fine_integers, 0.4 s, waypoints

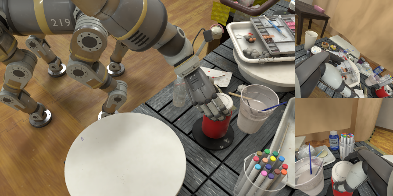R 519 -437 132, 62 6 -78, 10 -100 0, 54, tips 12 9 104, 18 74 106, 3 77 105, -10 74 102, -23 69 93. L 614 71 306, -19 -90 -38, -98 13 18, 81, tips 13 10 103, 18 -89 104, 3 -89 105, -11 -90 102, -24 -88 86. Camera 352 -876 643, -3 67 -75, 100 1 -2
51950,-43733,13191,-29298,-1476,-10329,5392,1198,867,10446,1787,7382,10558,322,7655,10523,-988,7410,10213,-2280,6948,9319,61414,7127,30633,14400,-14511,7531,8060,1260,1029,10332,1775,-8898,10427,332,-8947,10526,-1057,-9014,10208,-2366,-8784,8576

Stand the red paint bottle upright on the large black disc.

51956,-43764,11961,-29307,-1469,-10327,3901,1304,3885,9754,1748,5626,10444,333,6667,10427,-900,6767,10205,-2356,7233,9200,61400,7120,30639,14397,-14510,7532,8060,1260,1029,10332,1775,-8898,10428,332,-8947,10526,-1057,-9014,10208,-2366,-8784,8576
